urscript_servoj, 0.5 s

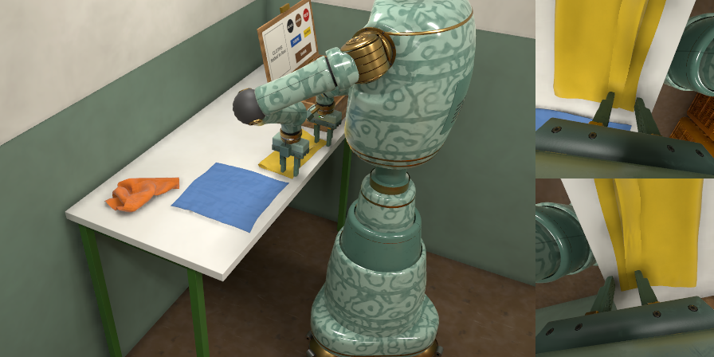R joints 10 20 -49 111 61 -123 8, 281 -104 15, 0 0 -100, 100 -6 0, 36. L joints 68 29 -117 109 73 -75 25, 300 116 15, 1 0 -100, -100 3 -1, 36. Torso joints 420. Base. Camera -387 1530 1075, 39 -72 -57, -88 -48 0
servoj([0.1775, 0.3475, -0.8472, 1.9328, 1.0656, -2.1511, 0.1445]) # right
rq_move(172) # right
servoj([1.1909, 0.5005, -2.0397, 1.9008, 1.2719, -1.3174, 0.4310]) # left
rq_move(172) # left
set_torso([0.420])
set_base([0.000, 0.000, 0.0000])

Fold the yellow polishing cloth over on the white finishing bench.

servoj([0.1833, 0.3369, -0.8316, 1.9720, 1.1333, -2.2551, 0.2081]) # right
servoj([1.2264, 0.5098, -2.0347, 1.9388, 1.3211, -1.3446, 0.4401]) # left
set_base([0.000, 0.000, 0.0006])
